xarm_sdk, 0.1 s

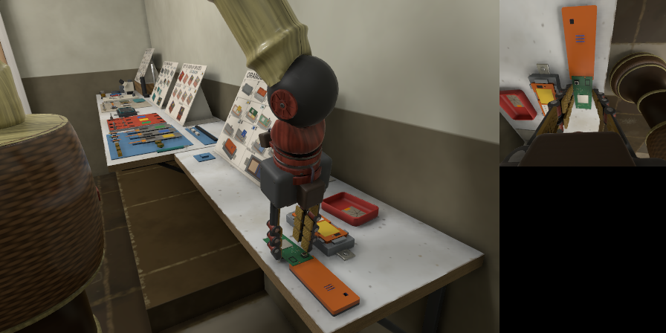R 410 -441 790, 16 25 -96, -97 19 -11, 41. Base. Camera 90 -770 1112, 55 75 -36, 79 -61 -6
arm.set_servo_cartesian([410.4, -440.6, 789.8, -173.3, 15.8, -99.3])
arm.set_gripper_position(265)
base.move(0.0, 0.0, 0.0)

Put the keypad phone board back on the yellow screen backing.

arm.set_servo_cartesian([410.2, -440.9, 789.8, -173.3, 15.8, -99.3])
arm.set_gripper_position(218)
